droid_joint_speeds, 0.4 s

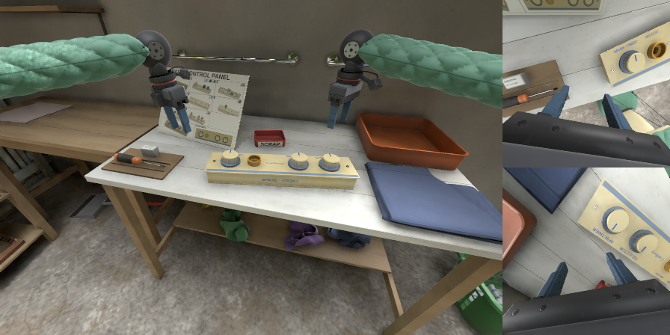R joints 103 45 -90 97 100 -98 5, 804 -230 170, 0 0 -100, -74 68 0, 72. L joints 112 56 -99 109 109 -88 16, 721 273 171, 0 -14 -99, -60 -79 11, 62. Torso joints 444. Base. Camera 149 7 439, 81 6 -59, 8 -100 0

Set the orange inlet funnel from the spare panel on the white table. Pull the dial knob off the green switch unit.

[-0.07, 0.10, 0.09, 0.24, -0.02, -0.01, -1.29, 0.35, -0.18, -0.28, 0.14, 0.11, 0.02, 0.30, -0.69, 0.43, 0.005, 0.000, 0.000, 0.000]
